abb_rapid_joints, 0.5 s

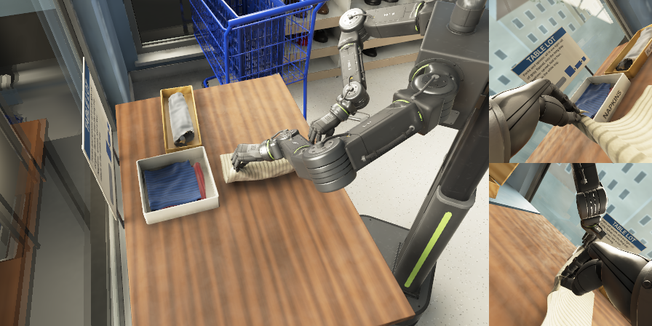R joints 70 13 -113 119 2 -54 86, 337 148 977, 13 31 -94, 56 76 33, 0, tips 12 28 104, 18 39 104, 4 41 107, -11 38 102, -23 40 92. L joints 83 63 -123 114 -3 -61 114, 537 316 978, 39 11 -92, -89 -24 -40, 0, tips 13 -29 106, 19 -39 105, 4 -41 106, -11 -38 102, -23 -40 92. Torso joints 845. Base. Camera 127 1059 1906, 31 -60 -74, -90 -43 -3
T_ROB_R: MoveAbsJ [70.2,13.5,-112.9,118.9,1.6,-54.1,86.2], vmax, fine, tool0;
T_ROB_R: g_MoveTo 0.0;
T_ROB_R: Set_thumb [12.5,27.7,103.8];
T_ROB_R: Set_index [18.1,39.0,104.5];
T_ROB_R: Set_middle [4.1,41.2,107.0];
T_ROB_R: Set_ring [-10.7,38.2,102.4];
T_ROB_R: Set_little [-23.2,39.8,92.2];
T_ROB_L: MoveAbsJ [83.3,63.2,-122.5,113.9,-3.1,-61.3,114.0], vmax, fine, tool0;
T_ROB_L: g_MoveTo 0.0;
T_ROB_L: Set_thumb [12.6,-29.2,106.1];
T_ROB_L: Set_index [18.5,-39.3,104.5];
T_ROB_L: Set_middle [3.8,-40.6,106.0];
T_ROB_L: Set_ring [-10.5,-38.1,101.7];
T_ROB_L: Set_little [-23.1,-40.1,91.7];
Set_torso [845.3];
Set_base [0.0,0.0,0.0];

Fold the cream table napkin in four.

T_ROB_R: MoveAbsJ [63.6,6.6,-114.1,111.3,-0.1,-53.6,86.6], vmax, fine, tool0;
T_ROB_R: g_MoveTo 0.1;
T_ROB_R: Set_thumb [15.1,45.9,97.1];
T_ROB_R: Set_index [15.5,28.3,99.2];
T_ROB_R: Set_middle [4.2,32.0,101.9];
T_ROB_R: Set_ring [-10.7,38.1,102.3];
T_ROB_L: MoveAbsJ [77.4,67.5,-123.2,111.2,-10.6,-56.3,117.9], vmax, fine, tool0;
T_ROB_L: Set_thumb [14.6,-56.2,95.8];
T_ROB_L: Set_index [16.1,-29.1,99.8];
T_ROB_L: Set_middle [4.1,-33.8,102.2];
T_ROB_L: Set_ring [-10.5,-38.4,101.7];
T_ROB_L: Set_little [-23.1,-40.8,91.7];
Set_base [-0.1,0.0,0.0];
